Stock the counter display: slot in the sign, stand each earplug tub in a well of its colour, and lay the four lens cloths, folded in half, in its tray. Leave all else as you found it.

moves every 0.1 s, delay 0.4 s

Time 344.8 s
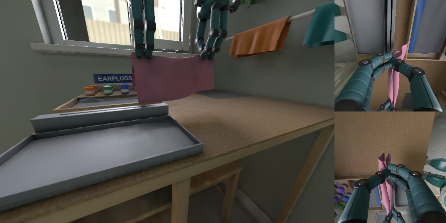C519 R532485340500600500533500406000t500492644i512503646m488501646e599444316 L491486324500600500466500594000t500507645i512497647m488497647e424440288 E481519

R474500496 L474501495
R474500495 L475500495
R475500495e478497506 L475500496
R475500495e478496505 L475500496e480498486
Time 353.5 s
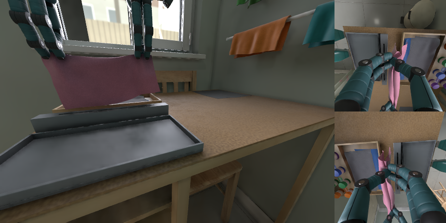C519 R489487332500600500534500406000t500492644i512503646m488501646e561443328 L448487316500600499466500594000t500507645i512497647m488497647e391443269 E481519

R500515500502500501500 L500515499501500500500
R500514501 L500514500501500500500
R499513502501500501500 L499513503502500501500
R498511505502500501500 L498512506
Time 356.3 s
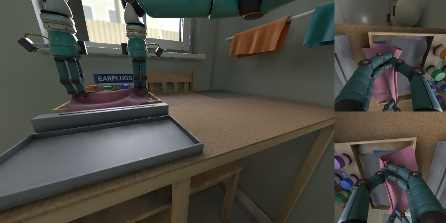C519 R480511357496599512533512407000t500493644i512503646m488501646e554456330 L439511339496599512467487593000t500507645i512497647m488497647e393455274 E481519

hold
hold
hold
R499501501 L500501501
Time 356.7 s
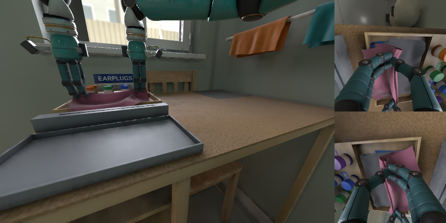C519 R479512358495599513533514407000t500493644i512503646m488501646e553457330 L438512340495599513467486593000t500507645i512497647m488497647e393455274 E481519

R499502502 L499502503
R498504504 L498503504
R498505505501500500500 L498504505
R497505506 L497504506501500500500
R497505507 L497505506
R497506507501500500500 L497505506501500500500
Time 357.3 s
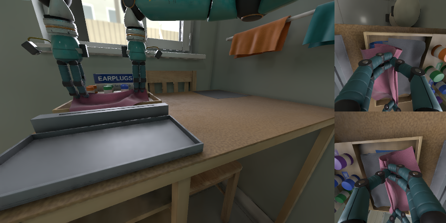C519 R479512359495599513533514407000t500493644i512503646m488501646e553457330 L438512341495599513467486593000t500507645i512497647m488497647e393456274 E481519

R497506508 L497505507
R497506507501500501500 L497505507501500501500
R497505507502501501500 L497505506
R497504506502500501500 L498504505501500500500
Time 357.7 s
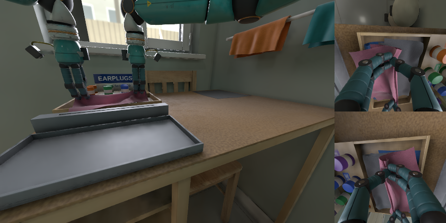C519 R478514361495599514533515407000t500493644i512503646m488501646e551458330 L437514343495599514467485593000t500507645i512497647m488497647e394457275 E481519

R497503504502500501500 L498503504501500500500
R498503503 L498502503
R499502502 L499502502501500500500
hold
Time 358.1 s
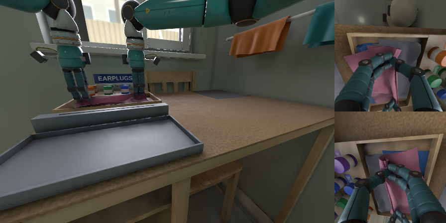C519 R476517365494599516533517407000t500493644i512503646m488501646e549460330 L436516346494599515467484593000t500507645i512497647m488497647e395458276 E481519

hold
R500500500
hold
Lm500514492
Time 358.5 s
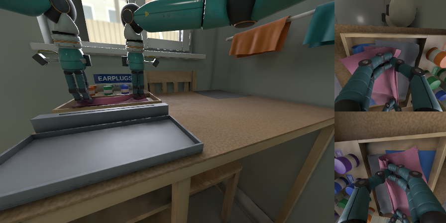C519 R475518366494598517533518407000t500493644i512503646m488501646e549461330 L435517348494599516467483593000t500507645i512497647m488497647e395459276 E481519

L499500501t500489494i500508495m500507495
L499500502t500503499i500494499m500493499
L499500503t500513501i500485500m500484500
L499500503t500515501i500484500m500483500
L499500503i500488501m500488501
L499500503i500495500m500495500
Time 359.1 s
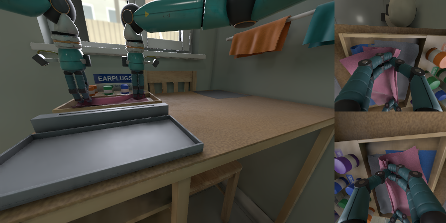C519 R475518366493598517533519407000t500493644i512503646m488501646e549461330 L435517348494598516467483593000t500507645i512496647m488497646e395459276 E481519

L499500503t500501500
L499500503
L499500503
L499500503
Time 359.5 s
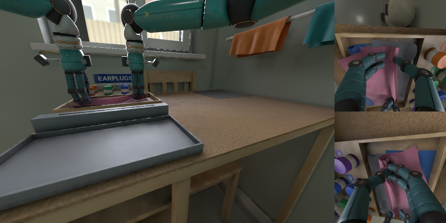C519 R475518366494598517533519407000t500493644i512503646m488501646e549461330 L435518349494599516467483593023t500521645i512480646m488480646e396459277 E481519

hold
hold
hold
hold
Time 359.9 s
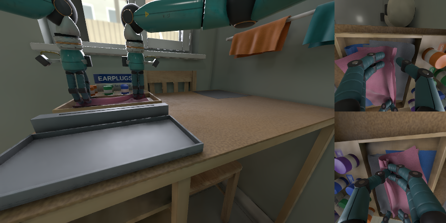C519 R475518366494598517533519407000t500493644i512503646m488501646e549461330 L434518351494599516467483593024t500521645i512480646m488480646e396459277 E481519

L500501499501500501500
L500502499502500501500
L500503499502500501500
L501503499502500501500
L500502500
L500502500501500500500
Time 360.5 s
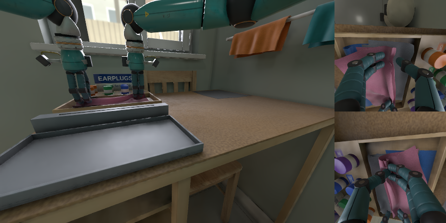C519 R475518366493598517533519407000t500493644i512503646m488501646e549461330 L434518351494598517467482593024t500521645i512480646m488480646e396459277 E481519

L500501499501500500500
hold
L500500500
hold
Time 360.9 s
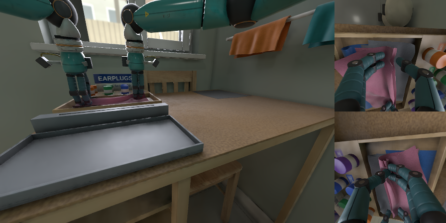C519 R475518366493598517533519407000t500493644i512503646m488501646e549461330 L434519351493598520467479592024t500521645i512480646m488480646e396460277 E481519

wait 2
L500500501
L499500502
L499500502501500500500
L499500503
L498500504
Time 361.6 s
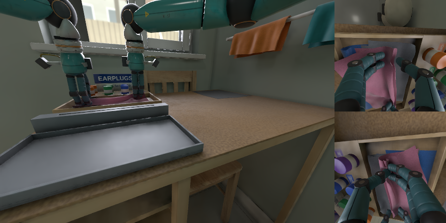C519 R475518366494598517533519407000t500493644i512503646m488501646e549461330 L434519350493598521467478592024t500521645i512480646m488480646e395460276 E481519

L498500504
L498500504
L498500505501500501500
L499500505
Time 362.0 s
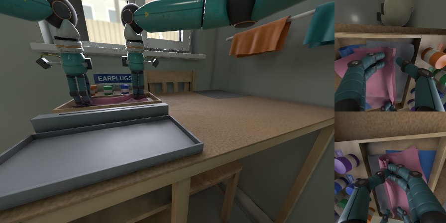C519 R475518366494598517533519407000t500493644i512503646m488501646e549461330 L434519351493597521467477592024t500521645i512480646m488480646e395460276 E481519

L498500504
L498500504
L498500504
L499500503
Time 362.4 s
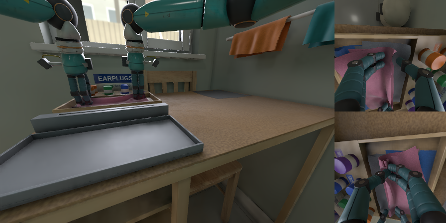C519 R475518366494598517533519407000t500493644i512503646m488501646e549461330 L433519353492597522467477592024t500521645i512480646m488480646e396460277 E481519

L499500503
L499500502
L499500501
hold
